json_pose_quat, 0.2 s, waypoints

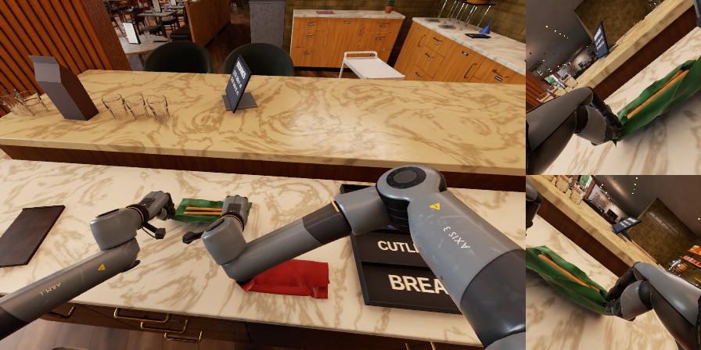R 480 128 89, 28 1 -96, 96 2 28, 0, tips 16 39 124, 24 51 125, 6 51 125, -13 48 121. L 487 345 69, 25 1 -97, -97 0 -25, 0, tips 15 -38 124, 24 -48 124, 6 -50 125, -13 -48 121. Base. Head 6 46. Camera 130 8 645, 69 7 -72, 10 -100 0
{"right": {"position": [0.480, 0.128, 0.089], "rotation": [0.097, 0.694, 0.707, 0.100], "gripper": 0.000, "thumb": [0.016, 0.039, 0.124], "index": [0.024, 0.051, 0.125], "middle": [0.006, 0.051, 0.125], "ring": [-0.013, 0.048, 0.121]}, "left": {"position": [0.487, 0.345, 0.069], "rotation": [0.091, -0.703, 0.700, -0.087], "gripper": 0.000, "thumb": [0.015, -0.038, 0.124], "index": [0.024, -0.048, 0.124], "middle": [0.006, -0.050, 0.125], "ring": [-0.013, -0.048, 0.121]}, "base": [0.000, 0.000, 0.000], "head": [0.098, 0.799]}

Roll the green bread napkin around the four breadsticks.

{"right": {"position": [0.505, 0.127, 0.101], "rotation": [0.106, 0.693, 0.706, 0.105], "thumb": [0.020, 0.066, 0.112], "index": [0.023, 0.035, 0.118], "middle": [0.006, 0.043, 0.121], "ring": [-0.013, 0.049, 0.121]}, "left": {"position": [0.506, 0.346, 0.080], "rotation": [0.092, -0.703, 0.700, -0.087], "thumb": [0.021, -0.070, 0.110], "index": [0.023, -0.032, 0.117], "middle": [0.006, -0.039, 0.119], "ring": [-0.013, -0.049, 0.121]}, "base": [0.000, 0.000, -0.001], "head": [0.095, 0.799]}
